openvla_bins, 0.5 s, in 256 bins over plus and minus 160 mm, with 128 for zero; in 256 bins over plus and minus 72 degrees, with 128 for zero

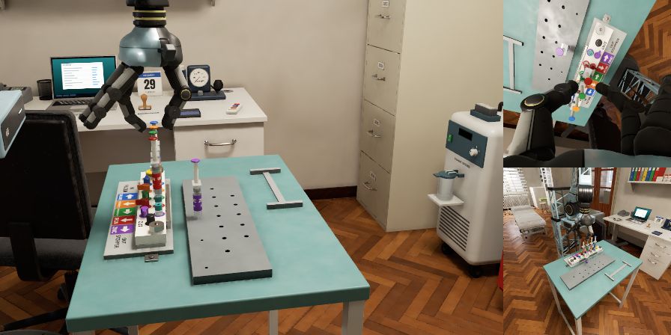R -190 -93 993, -2 95 32, -88 13 -45, 30, tips 0 -28 176, 30 125 157, 0 26 178, -30 123 159. Camera 466, -1 -94 -34

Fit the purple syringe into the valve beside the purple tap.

142 128 126 127 59 103 51 128 128 128 128 128 128 128 128 128 128 128 128
